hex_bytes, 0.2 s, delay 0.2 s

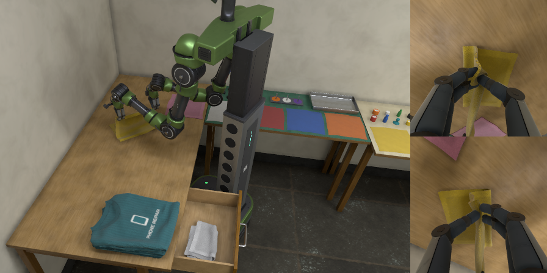R -267 1204 1668, -1 100 2, 58 2 -81, 0, tips 0 -6 141, 12 11 146, -12 11 146. L -454 1204 1549, -1 100 2, -58 -2 81, 0, tips 0 5 141, 12 -7 145, -12 -5 144. Base. Camera 2113, 3 65 76, 100 -5 0

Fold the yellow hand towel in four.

8007768677AF7FD7FFFFF80080080080080080080080080080188A86C8568007FFFFF800800800800800800800800800800800800
